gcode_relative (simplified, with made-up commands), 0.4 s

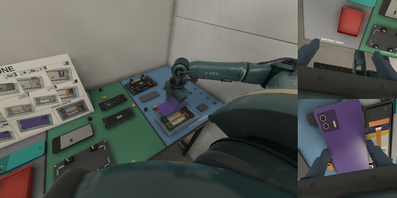R 369 -359 49, -1 0 -100, -100 1 1, 75. L 356 326 273, 0 0 -100, 0 -100 0, 110. Base. Head -32 45. Camera 99 -43 480, 60 -37 -71, -53 -85 0

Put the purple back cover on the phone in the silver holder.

T1 G91 G1 X-25.8 Y6.6 Z-4.2 A0.0 B0.0 C0.0 S70.7
